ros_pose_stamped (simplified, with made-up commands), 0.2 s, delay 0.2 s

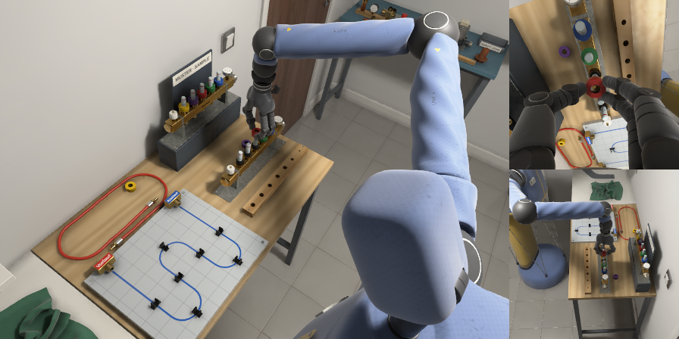R 772 -442 194, -1 1 -100, -100 6 1, 24, tips 0 -24 175, 15 23 177, -15 23 177. Camera 85 302 1118, 45 -49 -75, -67 -74 9
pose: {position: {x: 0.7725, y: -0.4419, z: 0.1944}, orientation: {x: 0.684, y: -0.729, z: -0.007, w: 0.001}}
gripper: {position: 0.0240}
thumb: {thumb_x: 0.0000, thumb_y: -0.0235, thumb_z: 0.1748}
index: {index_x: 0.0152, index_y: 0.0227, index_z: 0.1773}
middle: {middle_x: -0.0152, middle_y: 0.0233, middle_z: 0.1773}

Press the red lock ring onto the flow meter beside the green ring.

pose: {position: {x: 0.7722, y: -0.4431, z: 0.1696}, orientation: {x: 0.684, y: -0.729, z: -0.013, w: -0.003}}
gripper: {position: 0.0095}
thumb: {thumb_x: 0.0000, thumb_y: 0.0105, thumb_z: 0.1578}
index: {index_x: 0.0152, index_y: -0.0073, index_z: 0.1647}
middle: {middle_x: -0.0152, middle_y: -0.0067, middle_z: 0.1633}
